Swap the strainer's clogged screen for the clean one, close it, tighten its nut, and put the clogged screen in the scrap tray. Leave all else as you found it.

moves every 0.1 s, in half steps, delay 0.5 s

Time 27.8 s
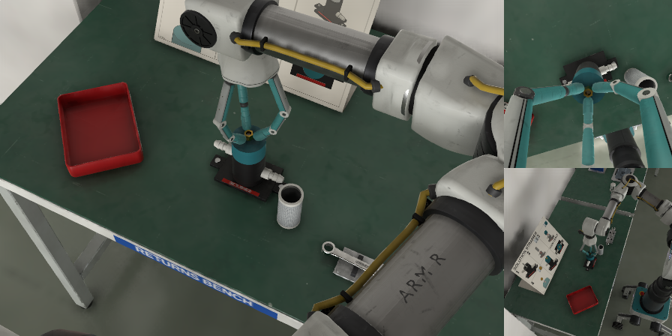C556 R499685392500600500512500401015t500486699i512507699m487507700e560604323

R496498499500640500500
R499498501500640500500
R497498500500640500500e494480497
R497498497500640500500
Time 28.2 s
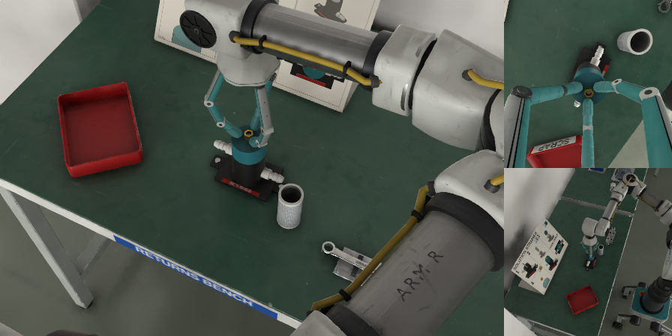C556 R499686392500600500438500422020t500484699i514508699m485508699e559601323

R497498497500640500500e490472499
R497498500500640500500
R497496500500640500500
R497498500500640500500e490476499
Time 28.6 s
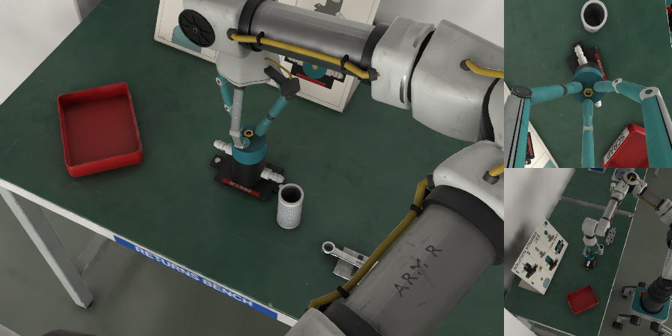C556 R499685392500600500401500489020t500484699i514508699m485508699e558598323

R499498499500640500500
R497498500501640499500
R497496497501634499500e489474497
R496498499500598500500
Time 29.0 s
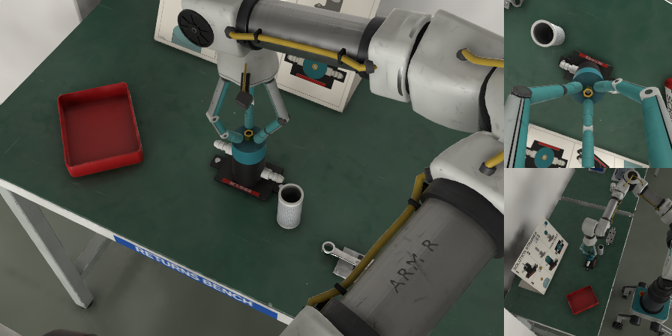C556 R499685392500600500422500563020t500484699i514508699m485508699e556593323

hold
R497498500
hold
hold
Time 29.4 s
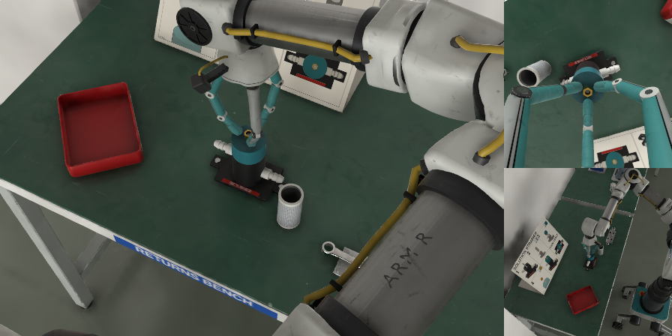C556 R499685392500600500500500600020t500484699i514508699m485508699e554588323

R499498499501500499500
hold
hold
hold
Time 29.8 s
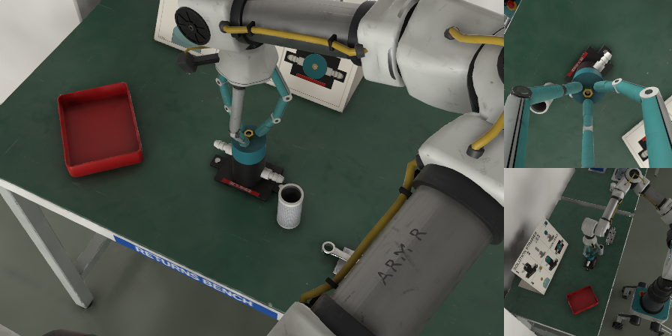C556 R499685392500600499532501595020t500484699i514508699m485508699e553587323

Rt500504500i496498500m504498500
hold
Rt500504500i496498500
Rt500504500i496498500m504498500
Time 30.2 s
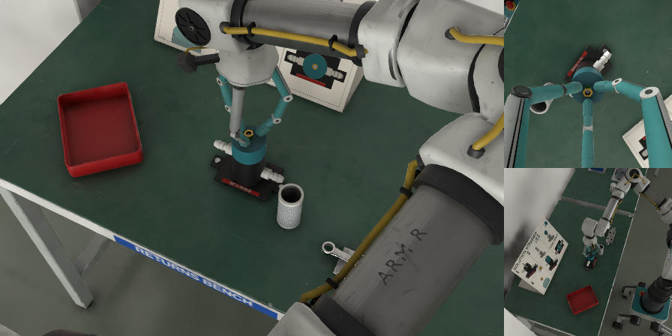C556 R499685392500600500532500595020t500484699i514508699m485508699e553587323

Rt500500501i496497500
Rt500499500i500499500m504498500
Rt500503499i496498498m502498499
Rt500508497i491495496m508496497
R496498499t500511497i487493495m511493495
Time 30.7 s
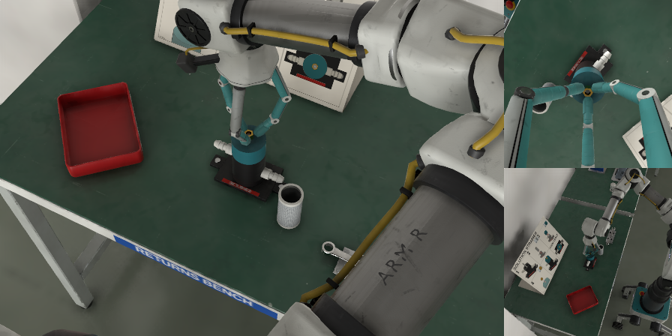C556 R499685392500600500532500595011t500488700i510506700m490506699e553587323

Rt500508497i490494496m509495496
R497498500500478500500m509495496
R497498500500436500500
R497498500500398500500t500507498e514526500
R497496500500374500500
R497496500500368500500e514528500
R496498499500366500500t500508497i490493496m511495496
R497498497500364500500t500510496i488492495m513495495e513526498
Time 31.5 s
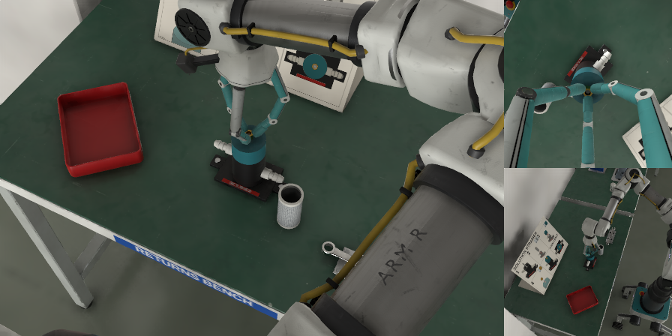C556 R499686392501600500530500595009t500489699i509506699m491505699e553587323

R497498497500364500500t500511496i487491494m514494494
R497496500499364499500e508522500
R497496500499364499500
R497496500500364497500t500510497e509520503
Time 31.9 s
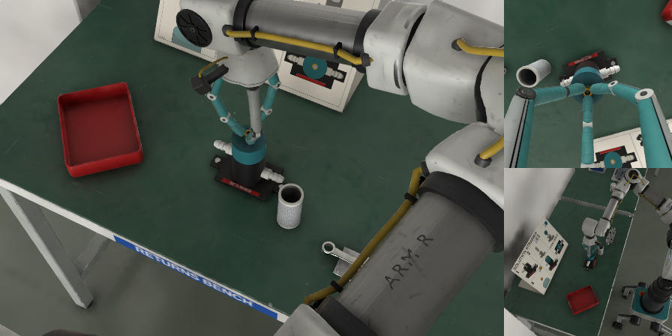C556 R499685392500600500469500595009t500488699i509506699m491505699e556591323

R496496499500364500500
R497496500500364500500e510522498
R497498500500364500500
R497496500500364500500e504518501
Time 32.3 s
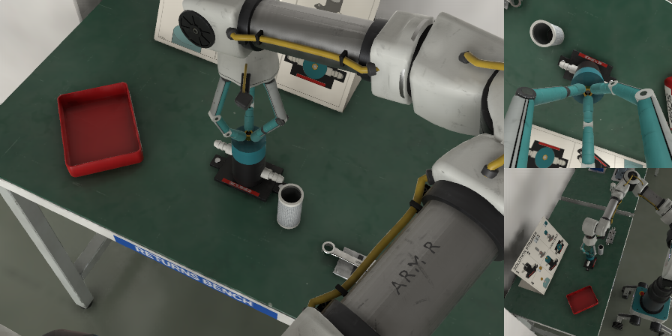C556 R499685392499600500412499547008t500489699i509505699m491505699e557595323

R497496500501364499500
R497496500501364499500
R496498499500364500500e506518500
R497498500500364500500
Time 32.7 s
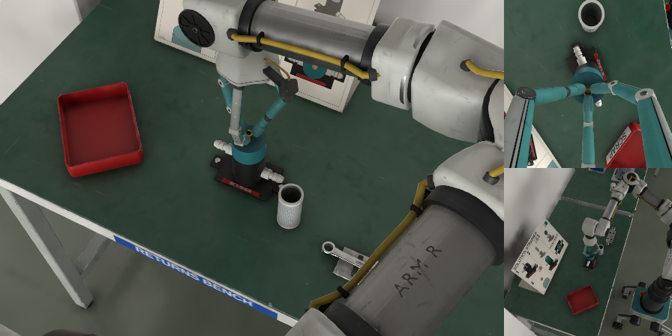C556 R499685392499600500407499464008t500489699i509505699m492505699e559600323

R497496500500364500500i485492494
R497496500500364500500e506520500
R497498500500362500500
R496498499501386499500
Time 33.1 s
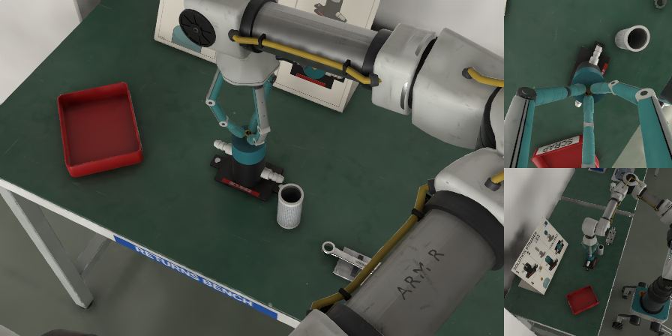C556 R499685392500600500449500414008t500490699i510506699m492506699e559602323

R496498499501426499500e501504499
Ri487490494m513493495
Rt500507498i488491495m511494496
Rt500505498i490493496m510495496
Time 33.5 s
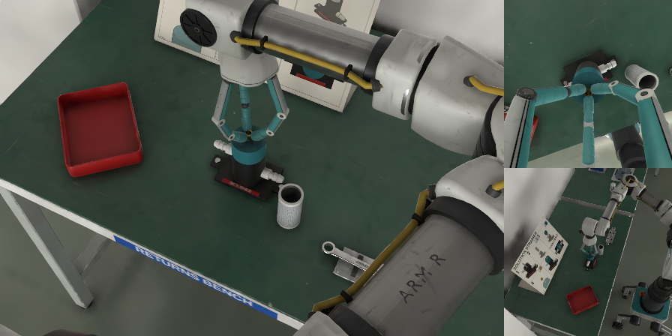C556 R499685392499600500523500403008t500490699i509506699m491506699e560605324

Ri490493496
Rt500504498i493495497m508496497
R497496500500504500500t500502499i497498499m503499499
R497496500500510500500t500500501i501500500m499500500
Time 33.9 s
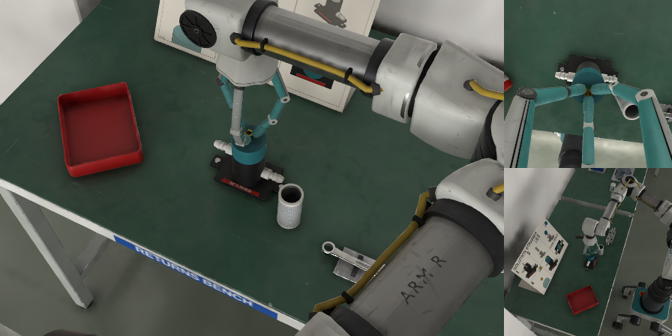C556 R499685392500600500568500426008t500490699i509507699m491506699e560606324

R497498500500528500500t500499500i501501500m499501500
R497498500500552500500t500498500i501501500m498501500
R499498499500584500500t500497500i502501500m498501500
R497498497500612500500t500497500i503501500m497501500e499488499
R497498497500630500500i502501500m499501500
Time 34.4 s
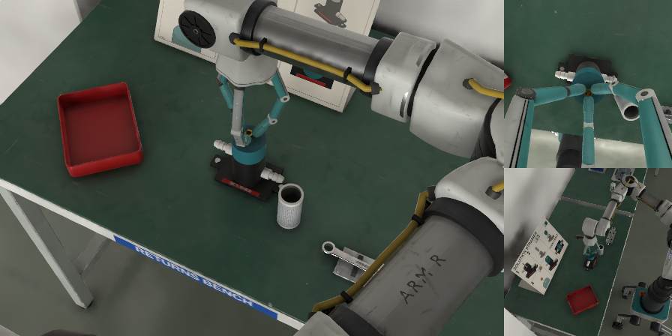C556 R499685392500600500568500427009t500489699i509507699m491506699e560606324

R496498499500636500500t500498500i502501500m499500500
R499498499500640500500i501500500m499500500e496482499
R499498499500640500500
R497496500500640500500t500499501
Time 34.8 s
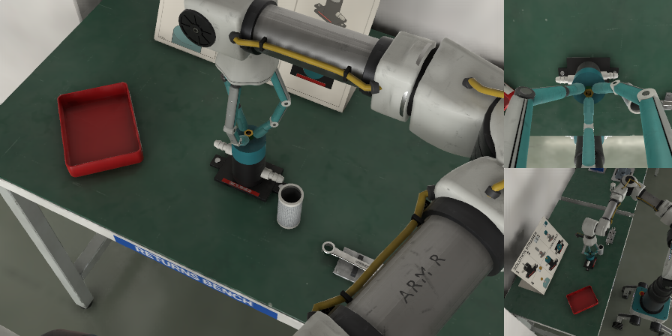C556 R499685392500600500548500412014t500487699i511508700m489508699e560605324

R496498499500640500500e497482497
R497498500500640500500t500499500m499500500
R499498499500640500500e497476497
R497498497500640500500
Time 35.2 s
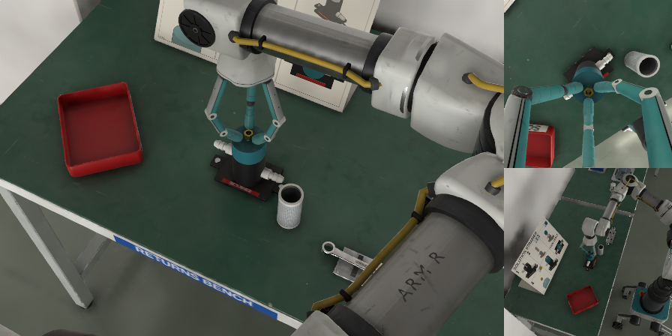C556 R499685392500600500476500403019t500484699i514509700m487508699e559603324

R499500499500640500500
R497496500500640500500e496480496
R496496499500640500500
R497496500500642500500e493474496
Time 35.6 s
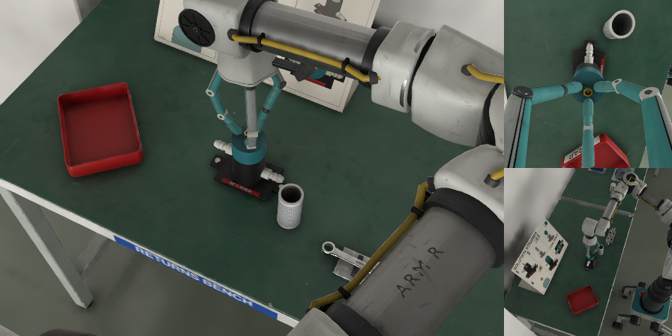C556 R499685392500600500414500448020t500483700i514509700m486508699e558600323

R497500500500642500500
R499498499500640500500e489474500
R497498497500640500500
R499498499501640499500e490472496
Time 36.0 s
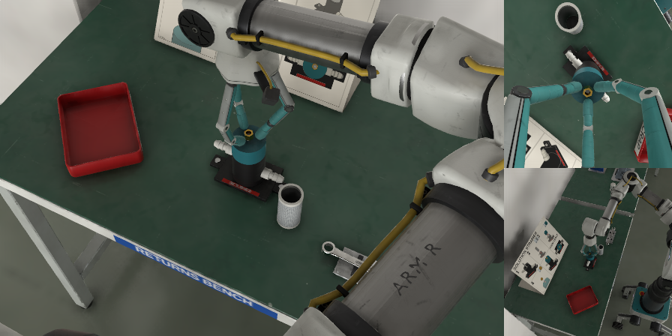C556 R499685392500600500403500525021t500483699i514509700m485508699e558596323

R497498500501634499500
R497498500500596500500
R497496500500554500500
hold
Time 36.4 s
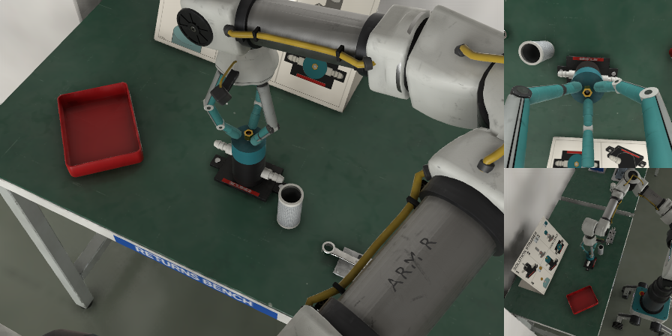C556 R499685392500600500458500591021t500483699i514509700m485508699e555591323

hold
hold
hold
Rt500505500i495497500m504498500
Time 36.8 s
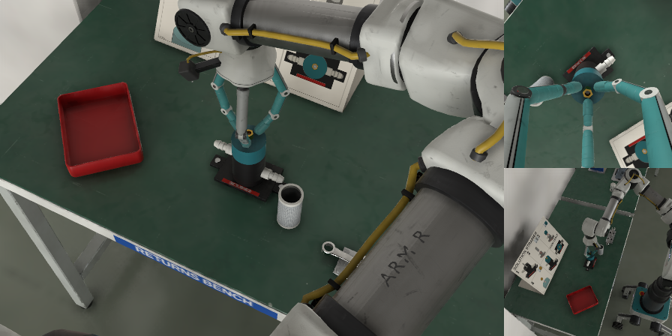C556 R499685392500600500525500597021t500483699i514509700m485508699e554588323

hold
hold
Rt500505500i495497500m504498500
Ri495497500m504498500
Rt500501500i498499499m501499500
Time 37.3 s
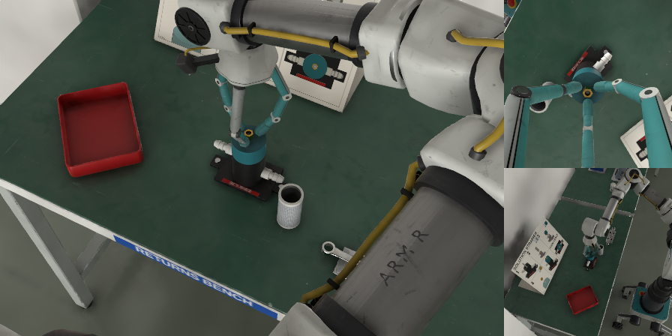C556 R499685392500600500529500596021t500483699i514509700m485508699e554587323

Rt500504498i493496496m506496497
Rt500508496i488493494m511493495
Rt500511496i485491494m514492494
Ri486491494
R497498497500476500500e501500499
R497498497500436500500
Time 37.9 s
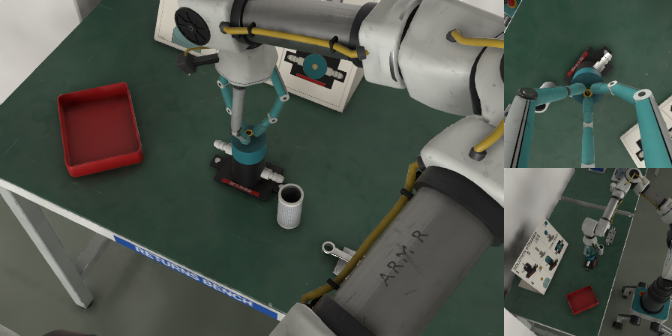C556 R499685392500600500529500596009t500489699i509506700m490506699e554587323

R499498499500398500500
R499498499500376500500e516532501
R499498499500368500500
R497496500500366500500e511524500
R497498500500366500500
R497498500500364500500
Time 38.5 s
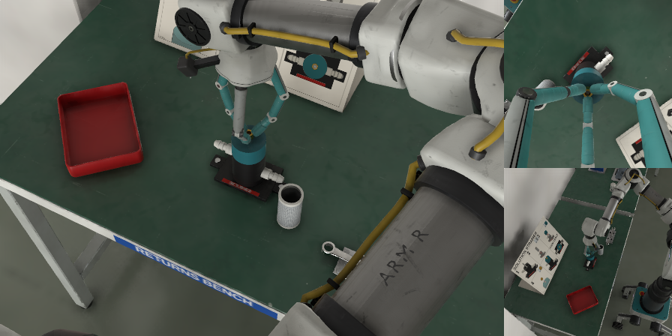C556 R499685392500600500518500598008t500490699i508505699m490506699e554588323

R497498500501364499500e510526501
R497496500501364499500
R497498500501366499500
R497498500499366499500e506522503
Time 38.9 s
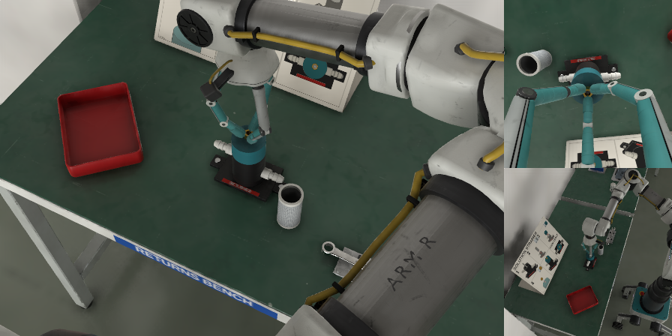C556 R499685392500600500449500586008t500489699i508505699m490505699e556592323

R497498500499366499500
R497498500500364500500
R497498500500364500500e504518501
R497498500500364500500
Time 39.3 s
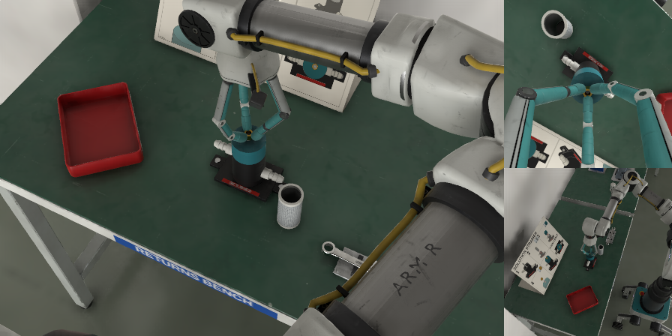C556 R499685392500600500402500518008t500489699i508505699m490505699e558597323

R494496500501364499500
R494498500500364500500
R496498499500364500500e506520500
R496498499500366500500
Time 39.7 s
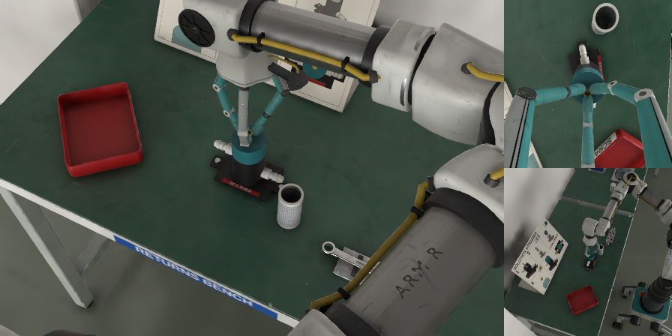C556 R499685392500600500416500445008t500489699i508505699m491505699e559601323

R496498499500366500500e503510500
R496498499500364500500
R496498499500386500500
R496498499500428500500
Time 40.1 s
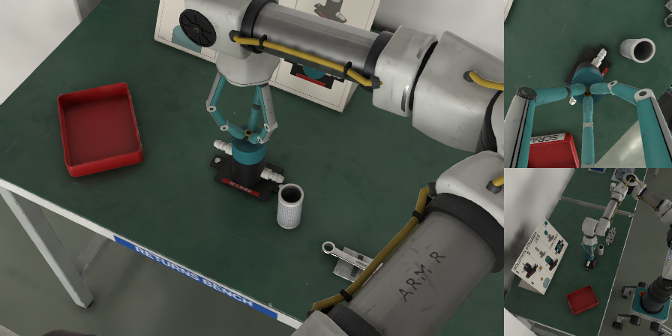C556 R499685392500600500478500402008t500489699i508505699m491505699e560604324

hold
R496498499500490500500
hold
hold
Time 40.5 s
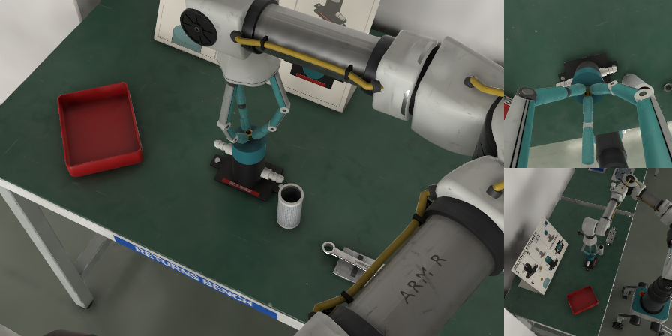C556 R499685392500600500543500410008t500489699i508505699m491505699e560605324

R496498499500504500500t500507497i490493496m510495496
R496498499500510500500t500502499i497498499m503498499
R496498499500528500500t500499500i501500500m499500500
R496498499500552500500t500499500i501501500m499500500
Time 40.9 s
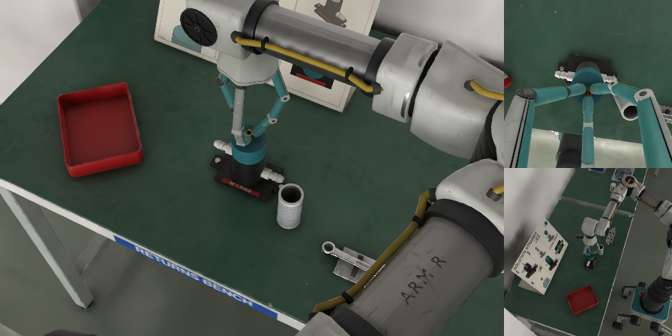C556 R499685392500600500569500427008t500490699i508505699m491506699e560606324

R496498499500584500500t500498500i501501500m498501500e500488497
R497498497500612500500t500497500i501501500m498501500
R499498499500630500500t500496500i502502499m497502500
R497498497500638500500m498501500e497482497
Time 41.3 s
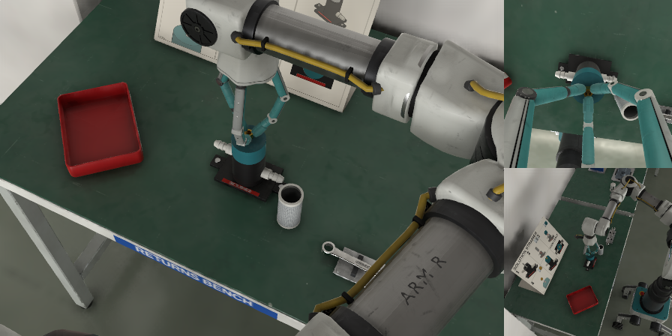C556 R499685392499600500568500427009t500489699i509506700m491506699e560606324

R497498500500640500500t500499500
R497496500500640500500i502501500m499500500
R497498500500640500500t500499500e494482500
R499498499500640500500
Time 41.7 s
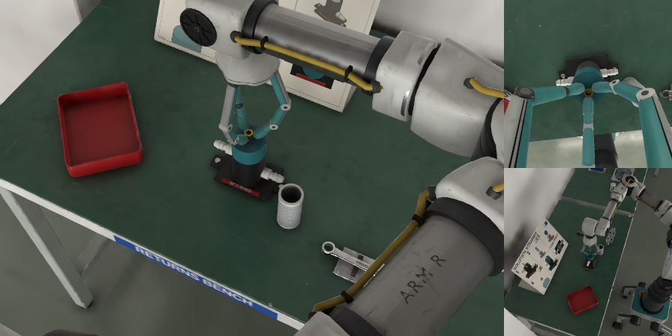C556 R499685392499600500534500406014t500487699i512507700m488507699e560605324

R499498499500640500500
R496496499500640500500e496482499
R499498499500640500500
R497498500500640500500e493478499
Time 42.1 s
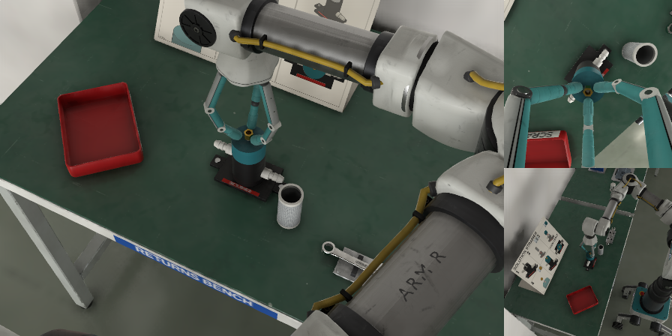C556 R499685392499600500458500409019t500484699i514508699m486508699e559602323

R497498500500640500500
R496498499500640500500e490478502
R499498499500640500500
R499498499500640500500e490474499
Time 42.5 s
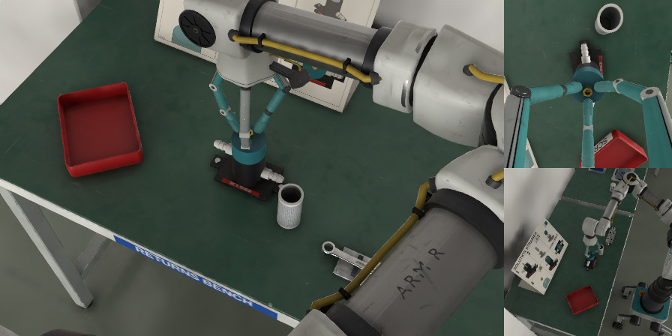C556 R499685392499600500406500466021t500483699i515509699m486508699e559599323

R499498499500640500500
R497496500500640500500e489470497
R496498499500640500500
R497496500500634500500
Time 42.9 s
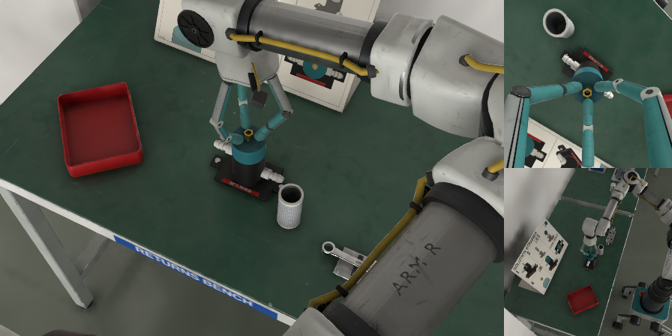C556 R499685392500600500414500551021t500483699i515509699m486508699e557594323

R497498497500598500500
hold
R499498499
hold
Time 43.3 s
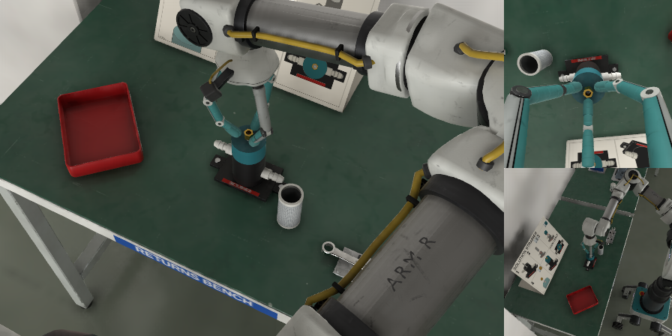C556 R499685392500600500476500597021t500483699i515509699m486508699e555590323

hold
hold
Rt500504500i496497500m504498500
hold
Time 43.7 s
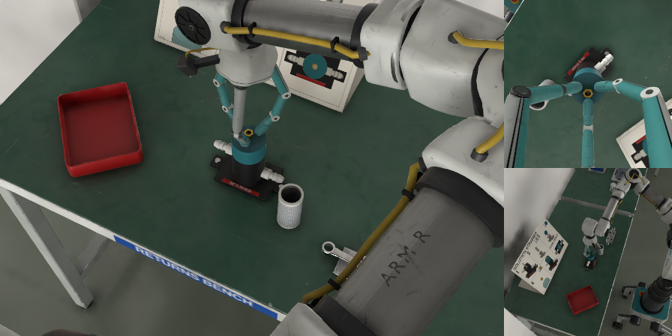C556 R499685392500600500526500597021t500483699i515509699m486508699e554588323

Rm504498500
Rt500504500i496498500m504498500
Ri496498500m500499500
Rt500504501i499500500
Rt500501499i496498498m505497498
